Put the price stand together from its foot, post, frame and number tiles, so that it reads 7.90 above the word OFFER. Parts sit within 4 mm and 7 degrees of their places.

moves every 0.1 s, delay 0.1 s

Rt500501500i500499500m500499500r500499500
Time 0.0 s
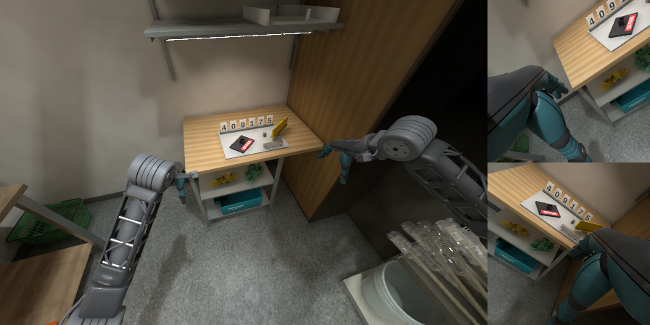C546 R572601343500600500473500596096t515488623i521606624m504606625r487607622e636590259 L446617335500600500527500404096t515512623i521394624m504394625r487393622e420622245

R502503499t500512501i500488501m500488500r500488500
R504508497t500511501i500487501
R507513494t500514501i500487501m500488500r500489500e513480482
R509516493t500513500i500488500m500488500r500488500e517456476
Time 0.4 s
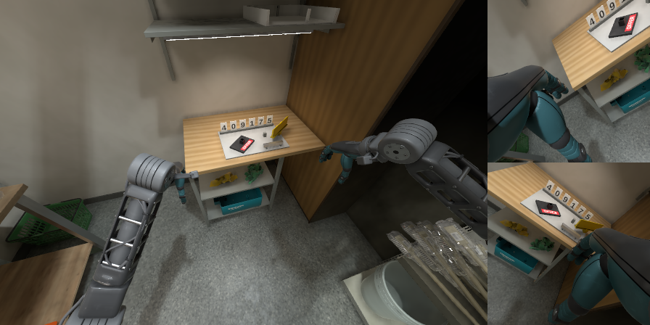C546 R573604342500600500473500596081t515499624i521593625m504595625r487596622e637588257 L446617335500600500527500404096t515512623i521394624m504394625r487393622e420622245

R509517493t500512500i500489500m500488500r500488500e515433473
R509519492t500512500i500490500m500488500r500488500e507428476
R513529488t500511500i500489500m500488500r500488500
R519538484t500510500i500488500m500488500r500488500
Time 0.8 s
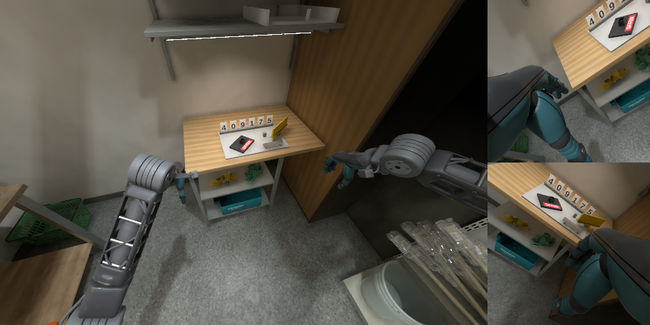C546 R577612339501600500472500596052t515513625i521580626m504581625r488581622e642565247 L446617335500600500527500404096t515512623i521394624m504394625r487393622e420622245

R521539483t500509500i500494500m500495500r500495500
R517533485t500502500i500496500m500495500r500495500
R512524490t500503500
R507516493t500504499i500495499m500497499
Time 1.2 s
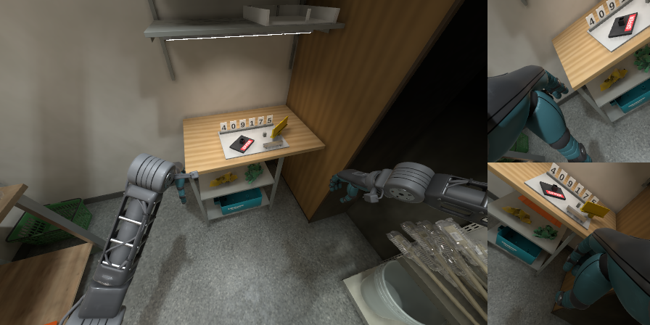C546 R585624332500600500472500596035t515522625i521571626m504573625r488573622e643549238 L447616333500600500528500404096t515512623i521394624m504394625r487393622e421621243

Rt500502500i500499500m500499500
R501502499
hold
Ri500501500
hold
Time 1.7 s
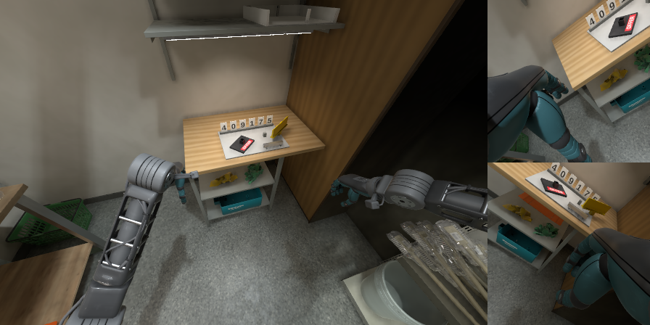C546 R586630331500600500473500596031t515524624i521569626m504570625r488570622e641549238 L446617335500600500527500404096t515512623i521394624m504394625r487393622e420622245

R500496500e500497500 L500496500e500497500
R500490500e500490500 L500490500e500490500
R500483500e500483500 L500483500e500483500
R500478500e500478500 L500478500e500478501
R500473500e499476499 L500473500e500476502
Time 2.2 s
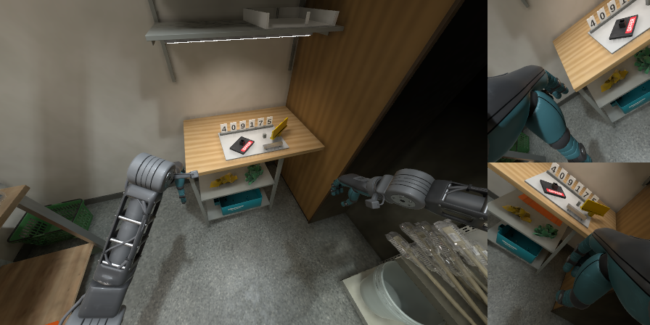C546 R589624331500600500472500596031t515524625i521570626m504570625r488570622e645543238 L449611334500600500528500404096t515512623i521394624m504394625r487393622e424616244

R500475500e500477499 L500475500e500477502
R500478500e500479500 L500478500e500479501
R500480500e500480500 L500480500e500480500
R500480500e500480500 L500480500e500480500
